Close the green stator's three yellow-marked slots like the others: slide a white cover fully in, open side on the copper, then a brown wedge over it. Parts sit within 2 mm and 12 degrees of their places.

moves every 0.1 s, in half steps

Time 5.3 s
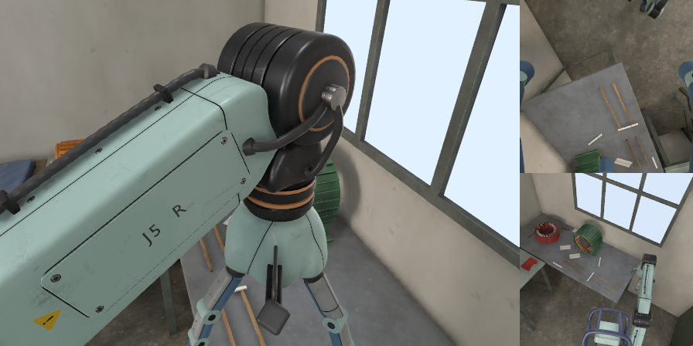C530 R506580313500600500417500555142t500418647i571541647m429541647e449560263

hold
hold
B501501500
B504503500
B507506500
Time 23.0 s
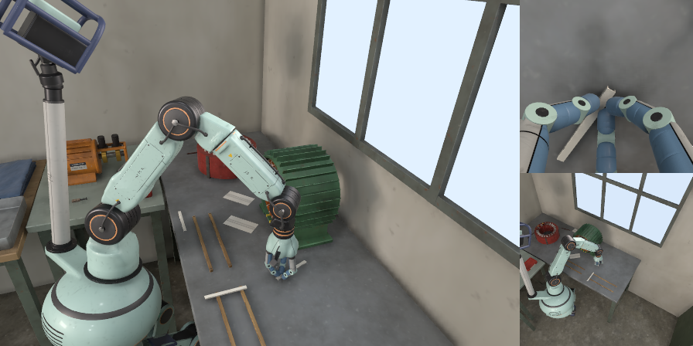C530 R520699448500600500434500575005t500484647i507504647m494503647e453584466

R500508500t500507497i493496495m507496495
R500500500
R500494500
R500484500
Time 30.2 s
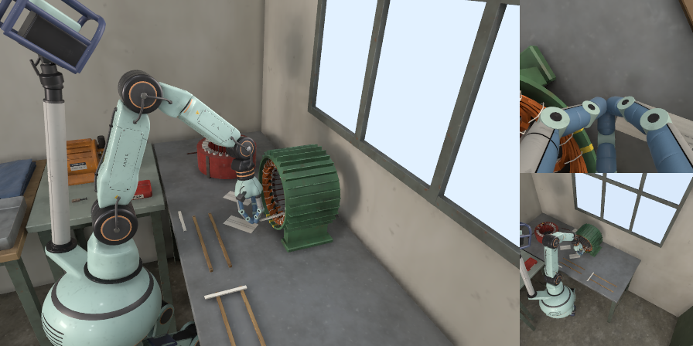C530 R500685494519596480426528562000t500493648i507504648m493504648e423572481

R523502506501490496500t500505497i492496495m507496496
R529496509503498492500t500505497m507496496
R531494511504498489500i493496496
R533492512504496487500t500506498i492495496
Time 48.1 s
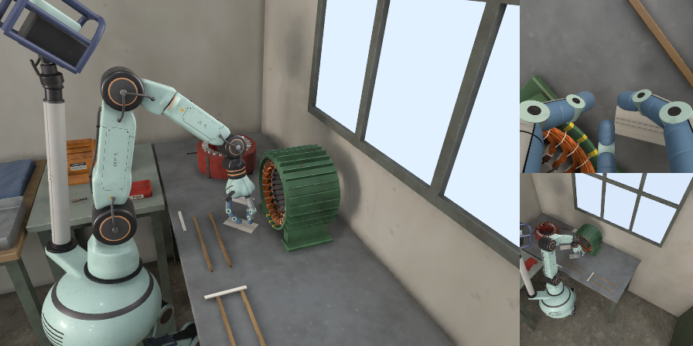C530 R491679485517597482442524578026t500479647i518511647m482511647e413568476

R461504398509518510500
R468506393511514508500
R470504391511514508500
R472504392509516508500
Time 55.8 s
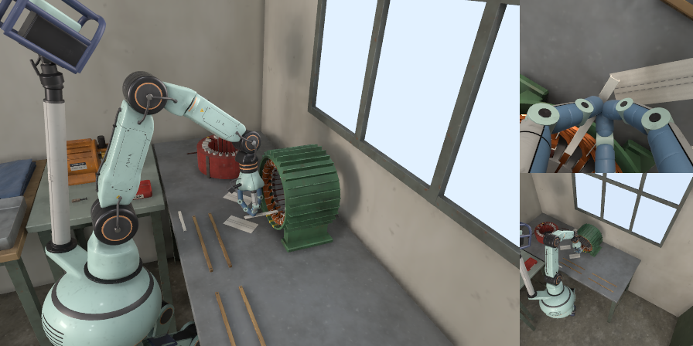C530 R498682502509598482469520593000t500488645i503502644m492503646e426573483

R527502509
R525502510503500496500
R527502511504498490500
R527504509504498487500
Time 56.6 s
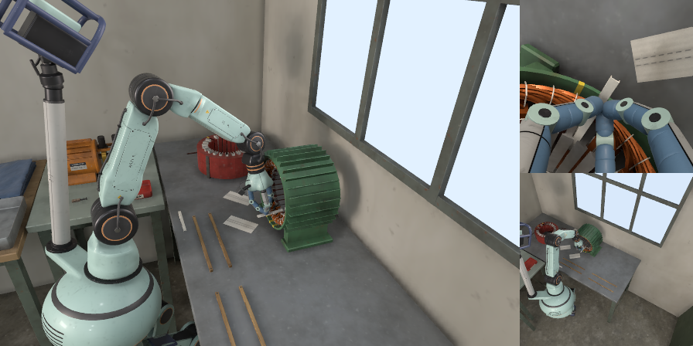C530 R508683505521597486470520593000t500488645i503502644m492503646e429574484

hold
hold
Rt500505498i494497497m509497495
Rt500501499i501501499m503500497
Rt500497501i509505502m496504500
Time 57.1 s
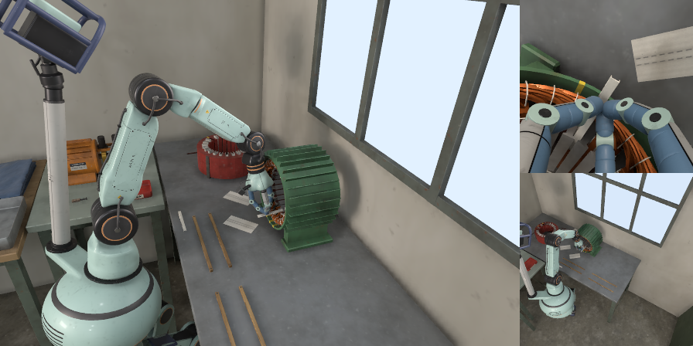C530 R508683505521597486470520593001t500488645i504502644m492503646e429574484

Rt500495501i511506502m494505501
hold
Ri505503501m496503501
hold
hold
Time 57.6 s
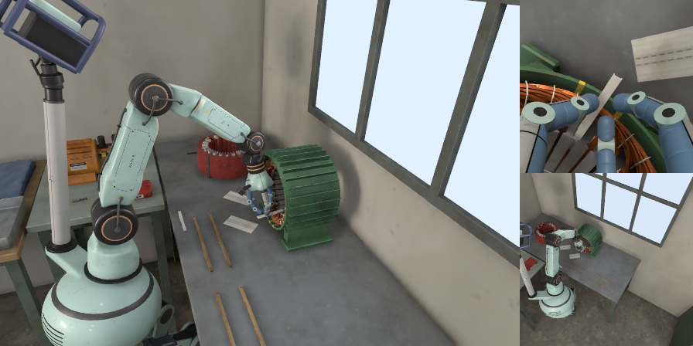C530 R508683505521597486470520593017t500483646i514508646m486508647e429574484

hold
hold
R493498495502490502500t500505500i496498500m504498500
R483496491503480507500
R474496485505474509500t500505500i496498500m504497500
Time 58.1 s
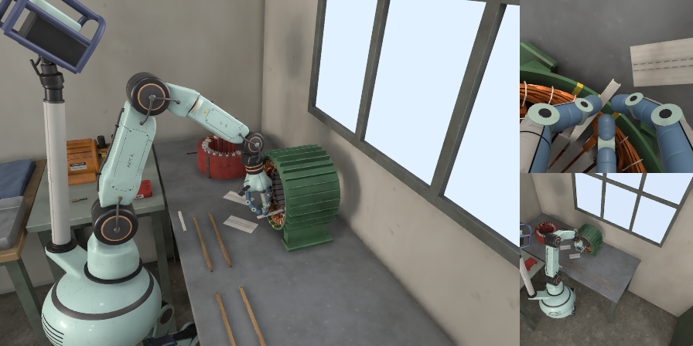C530 R506682504519598490461517590010t500487646i512507647m488507647e427573483

R469500480505468509500t500505500i496498500m505497500
R469500479505466509500t500505500i496498500m505497500
R471500481505466509500t500505500i496498500m505497500
R472506483507466507500t500505500i495497500m505497500
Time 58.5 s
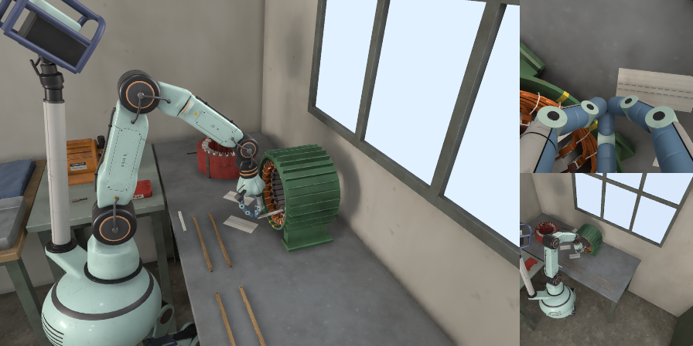C530 R499683500515599498438511578001t500492647i508505647m493504647e422571480

R478510486507466507500t500504500i495497500
R491514492505472505500t500504498i495497497m506496497
R508516499504478503500t500506497i494496496m508496496
R519510505502488498500
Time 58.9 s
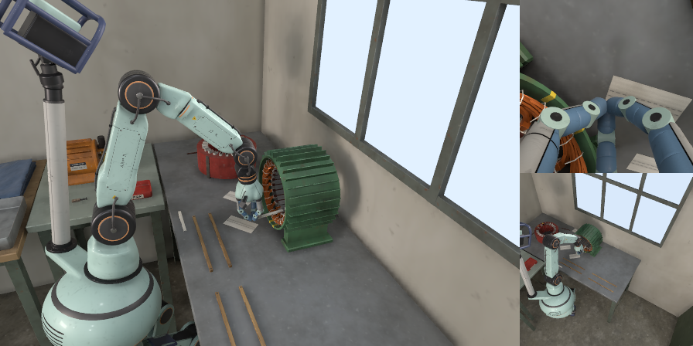C530 R499686499512599504424506565000t500493647i507504647m494504648e423571479

R525500508503496494500i494496497m507496496
R529492511504500490500
R531492511504500489500t500508496i491495495m510494494
R533494512504500489500
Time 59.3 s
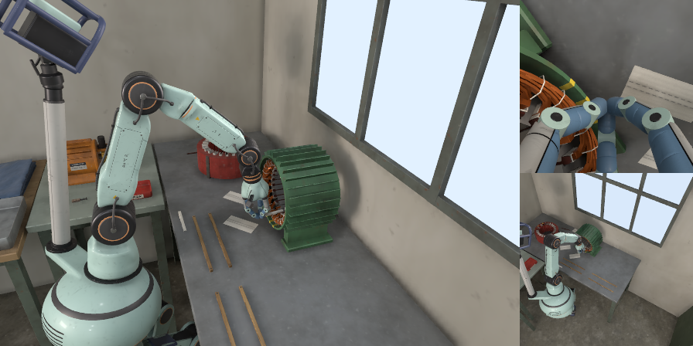C530 R505684501519598507424510565000t500493647i507504647m494504648e425572479

R531494511504500487500
R531494511504500487500
R531496511506500487500
R533498512506500487500
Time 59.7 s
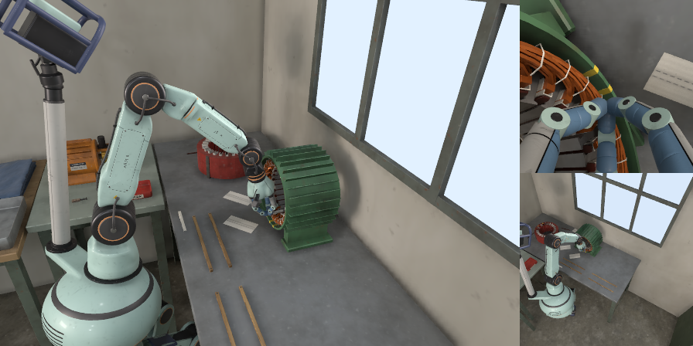C530 R512683504528596511426514565000t500493647i506504647m494504648e426572480

R531496511504500489500
R527496509504500490500
R523500508503500492500
R515502505
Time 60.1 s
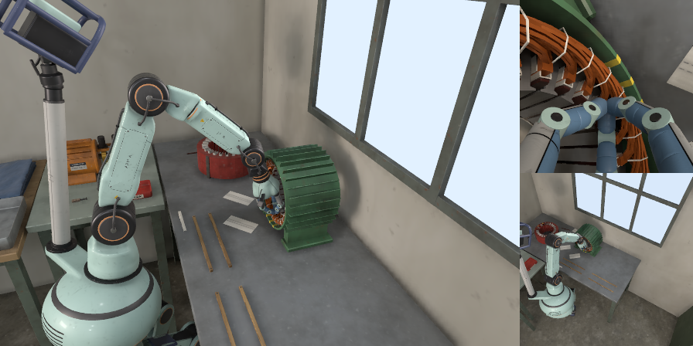C530 R518683506533593513427517566000t500493647i506504647m494504648e428573480

R511500504
hold
R504498503500500498500t500506498i492495496m508494495
R504500503t500507497i491494495m510493494
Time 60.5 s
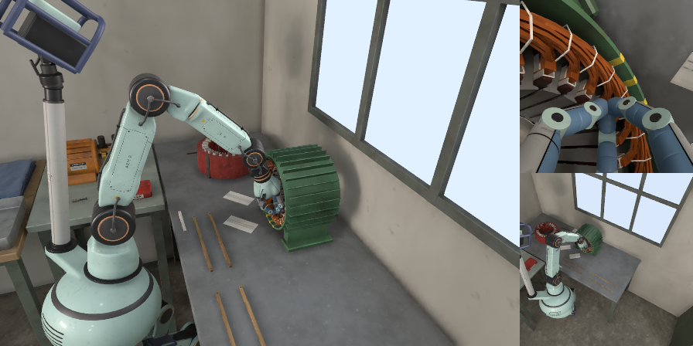C530 R518683506534593513427517566000t500494647i507505648m494504648e429573481

hold
R502500500t500508496i490493494m511493493
R490498496500500502500t500509495i488492492m513491492
R471494491497502506500
R445490480496506513500i488492492
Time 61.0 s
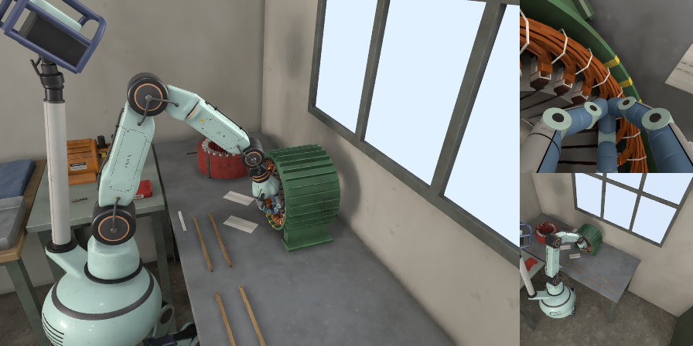C530 R516682505532594512427517566000t500494647i506504647m494504648e427573480

R423488473497510520500i487492492m513491491
R414488471498518526500
R413484477495522528500
R422464503496512522500t500510494m514492491
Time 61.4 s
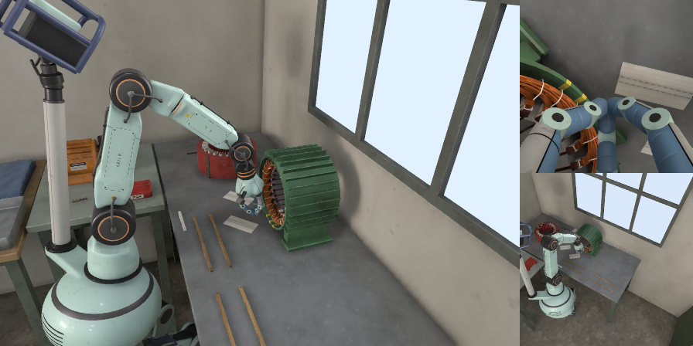C530 R498679500517598507433507574000t500494647i506504647m494504648e417569477

R435446534498498514500t500508496i491494495m510493494
R454432557501486506500t500504498i495497497m506496496
R471428572502478498500
R481426578503474496500m506497496
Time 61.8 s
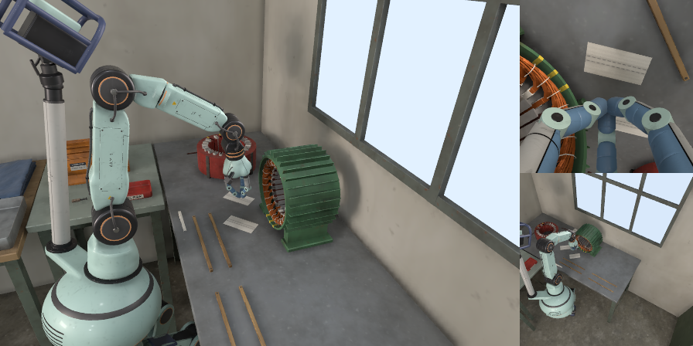C530 R487666510513599507427504569000t500493647i507504647m494504648e407567473

R480426580503474494500
R481428578503474494500
R483430578505474493500
R491440586505472493500
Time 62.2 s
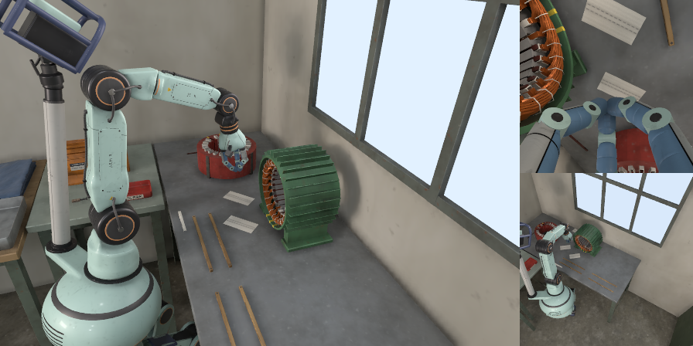C530 R483650528516598512416507553000t500493647i507504647m494504648e405567471

R501452591503470492500
R516476598504468490500
R528500600504468489500
R539524594504470489500t500504498
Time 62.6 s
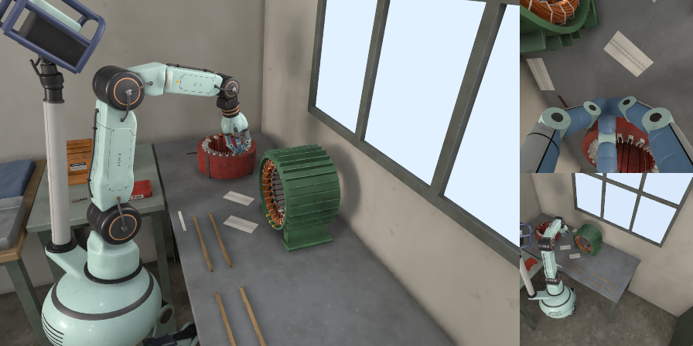C530 R486644549519597518406513532000t500493647i507504647m494504648e412569478

R548542585502472490500
R554552578502474490500
R554556576502476488500
R554558576502476488500
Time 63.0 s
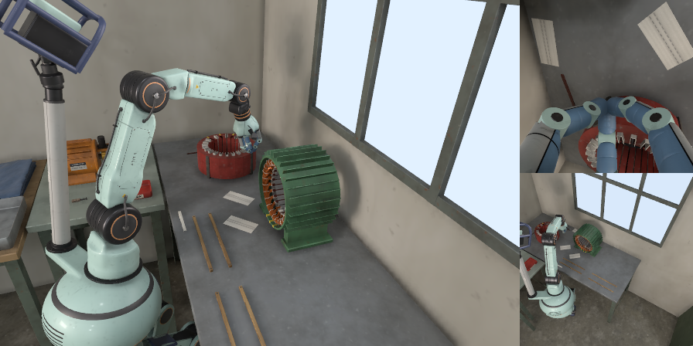C530 R497654567522595522403520513000t500493647i507504647m494504648e424575491

R556558575502476488500i495497497
R556558575502476488500m506497497
R556556575502476488500
R554556574502476488500t500503498
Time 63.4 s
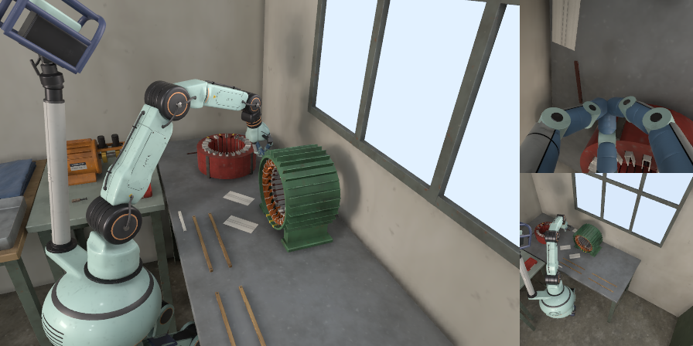C530 R509666583525593527404527495000t500493647i507504647m494505648e436586504

R554558574502476486500
R556558576502478486500
R556558575500478486500t500503498
R553558572500478488500
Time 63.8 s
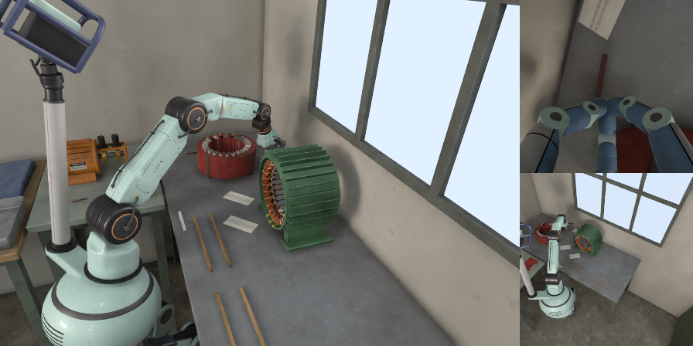C530 R520678600528591531409535479000t500493647i507504647m494504648e446602516

R546554565500480488500
R530542548502484490500t500504498
R516530527501490492500
R508516512
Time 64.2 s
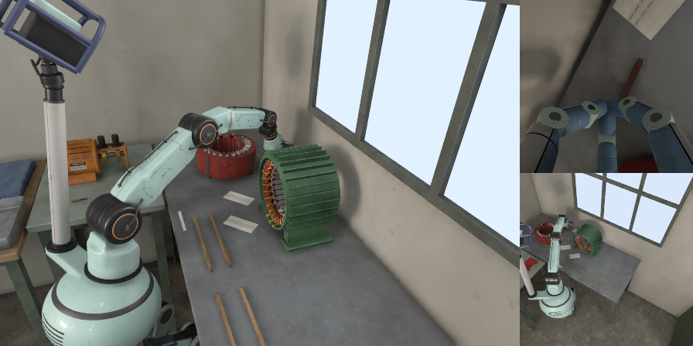C530 R526687611530589534415541468000t500493647i507504647m494504648e452617524

hold
hold
hold
R497514504
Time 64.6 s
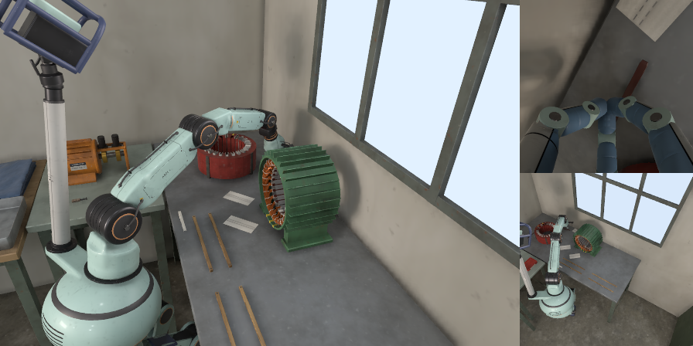C530 R527688611531589535415542468000t500493647i507504647m494504648e452618524

R497528508
R497536508500502500500
R497534506
R497530504
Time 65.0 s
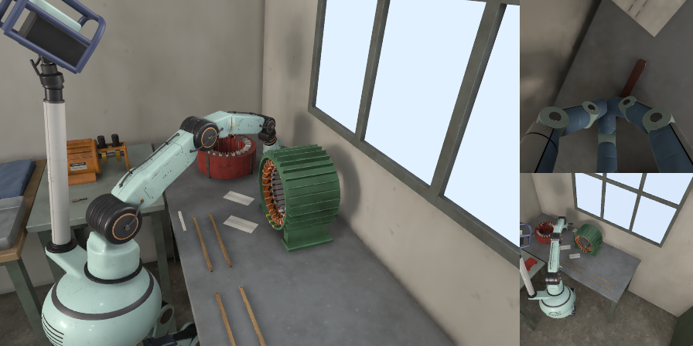C530 R526695613531589535415542469000t500493647i507504647m494504648e452621526

R500522500
R500514500
R500508500
R500504500
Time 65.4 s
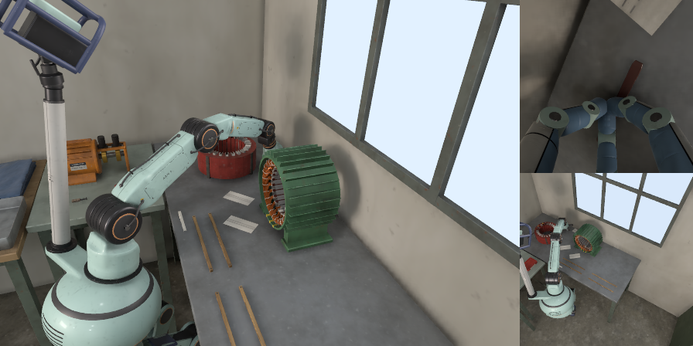C530 R526698613531589535415542469000t500493647i507504647m494504648e452622526

hold
hold
R497502493
R492502486
R488502478
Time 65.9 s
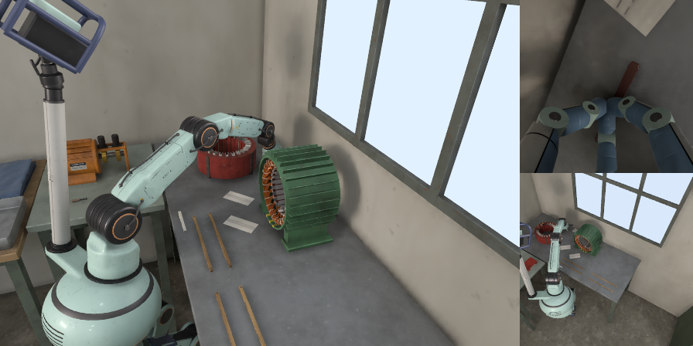C530 R525698611531589535415542469000t500493647i506504647m494504648e452619525

R483502471i495498498
R480502464t500503498m506498497
R478500464i495498497
R478498462
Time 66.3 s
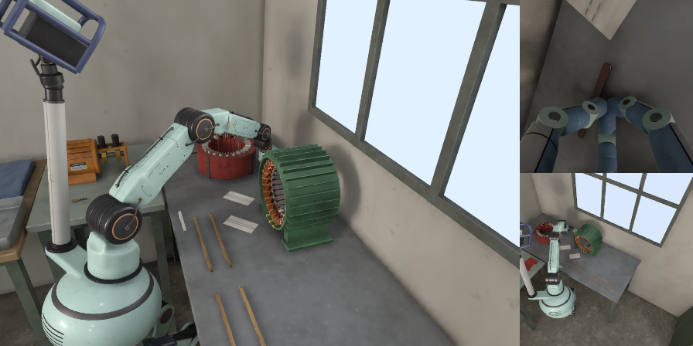C530 R521698604531588535415542469000t500493647i507504647m494504648e449610521

R478498462
R476500461
R476500463t500504498
R478500462m505498497
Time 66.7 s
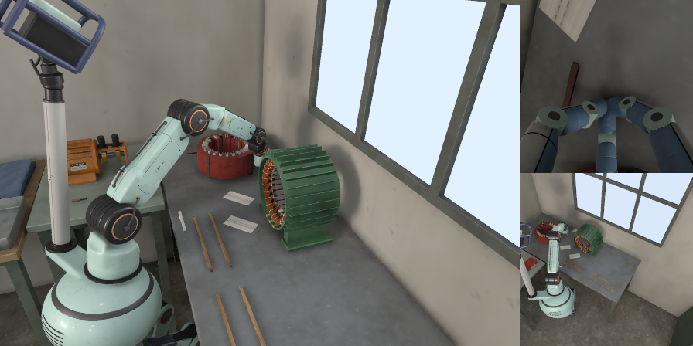C530 R516698596531588535415542469000t500493646i507504647m494504648e445602516

R480498464
R486490475
R492484486
R497488495
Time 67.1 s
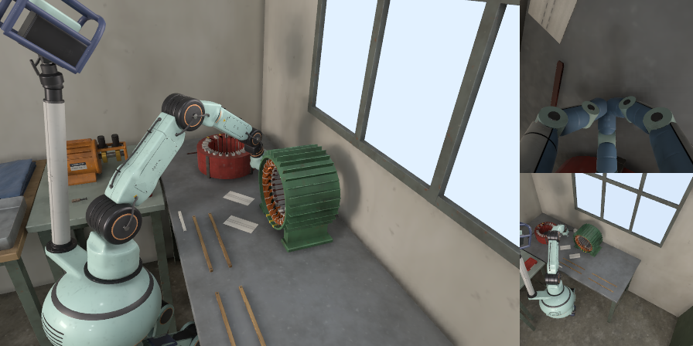C530 R513696590531588535415542469000t500493646i507504647m494504647e443596512

hold
hold
hold
R502490498495498503500t500502499i497499498m503498498
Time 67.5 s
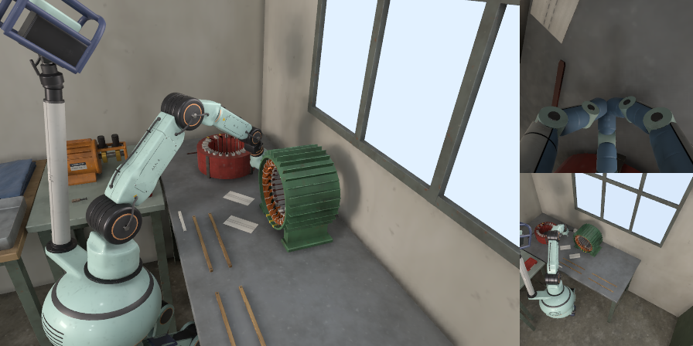C530 R513696590531589534415542469000t500493646i507504647m494504647e443596512

R505482495491496507500t500494500i504503499m496503499
R508478489484494511500t500487500i511507500m488507500
R511482484475490516500t500485500i513508500m486508500
R513484482470488519500i510506501m489506500
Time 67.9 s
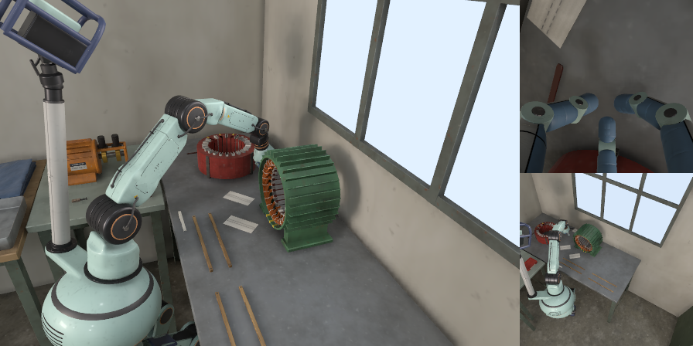C530 R514691587520595522413528458023t500480646i516510646m483510647e445599513

R513486482470488521500t500495500m495503500
R511486484472488522500t500499500i502500500
R511486484474488522500
R508490487481492517500i500499500m500499500
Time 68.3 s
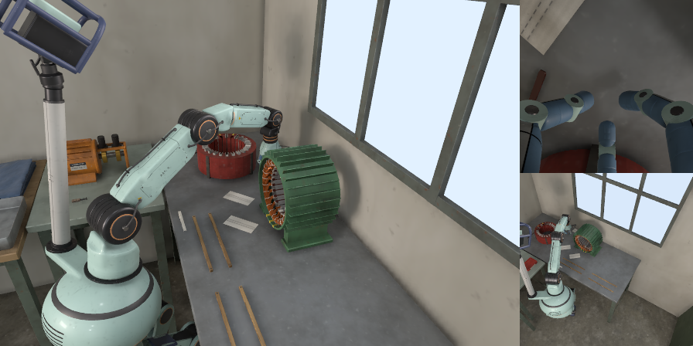C530 R516688583504600504415505447029t500477646i519511646m481512647e453611518

R504494490488494512500t500501500
R501496494493496505500i499499500m501499500
Rt500501500
hold
hold
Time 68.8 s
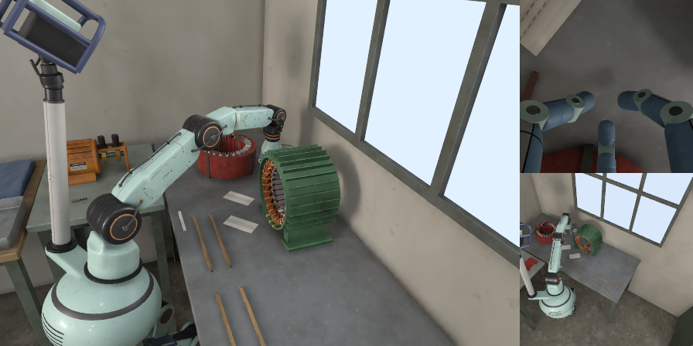C530 R517688582500600500416500446027t500478646i519510646m481511647e455617520

R504500513505504497500t500504500i496498500m504497500
R509496528510506491500
R514492547517510485500t500504500i496498500m504497500
R520490562524512480500t500504500i496498500m505497500
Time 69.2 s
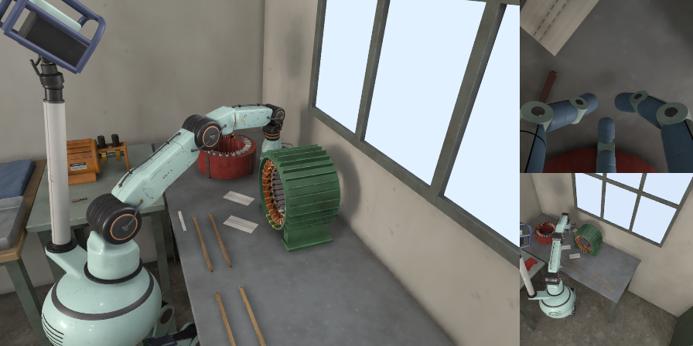C530 R519687588506600507414509450019t500482646i515509647m485508647e455617521

R523490569528514478500t500504500i496498500m505498500
R525490569528514478500t500504500i496498500m505498500
R523496565528514478500t500504500i496497500m505497500
R520504560528512480500t500504500i496497500m505497500
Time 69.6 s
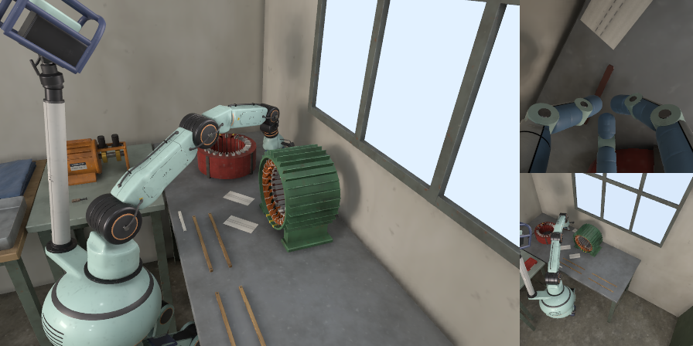C530 R524685603523594524413531463009t500487646i511506647m490506647e452616523

R515512543523508486500t500504500i496497500m505497500
R510516526516506491500t500504501i495498500m505497500
R504510511t500504500i495498499
Rt500505500i495498500m503498499
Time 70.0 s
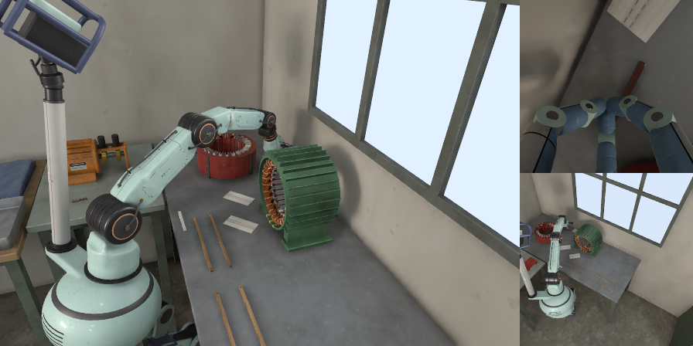C530 R526688610531589533414541471001t500491647i508504647m494504648e451616523

Rt500504498i495498498m506497497
R500500500t500505498i494496497m507496496
R500502502t500505497i493496496
R499514506m507496496
R496526510
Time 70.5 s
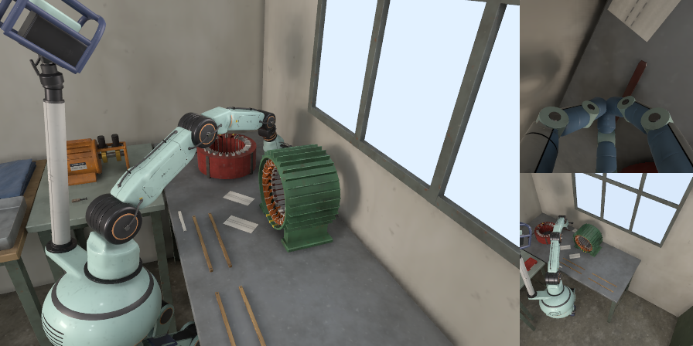C530 R526689610531589534414541471000t500492647i507504648m494503648e451617524

R494534509500498498500
R495538507
R497530504
R500522502
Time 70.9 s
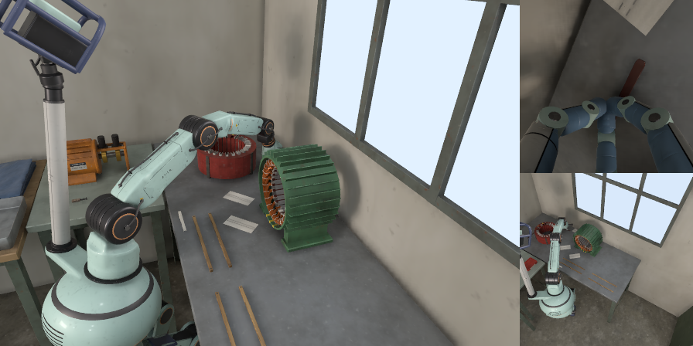C530 R525696612532589534414542470000t500492647i507504648m494503648e451619525

R500514500
R500510500
Ri494497496
hold
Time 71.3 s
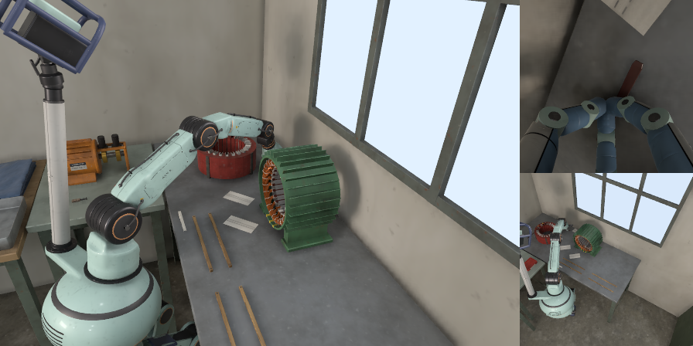C530 R525698612532588534414542470000t500492647i506503647m494503648e452620526

Rm506496496
Ri495497497
R500502498
R497502495t500504498
R494502489
R488502478
